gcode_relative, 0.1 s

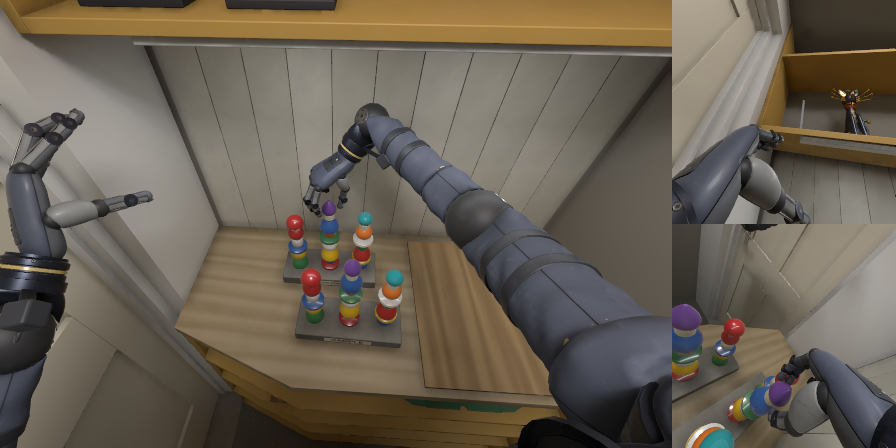R 647 -136 272, 0 0 -100, -13 99 0, 41, tips 15 18 125, 24 75 125, 6 75 125, -10 40 66, -21 39 60. L 518 183 553, 72 -69 -3, -41 -39 -82, 96, tips 15 12 123, 21 -106 124, 4 -106 125, -13 -107 122, -28 -104 102. Camera 128 -19 787, 66 -17 -73, -25 -97 0

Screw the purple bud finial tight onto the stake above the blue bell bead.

T1 G91 G1 X0.0 Y0.0 Z0.0 A0.4 B0.0 C2.2 S41.3
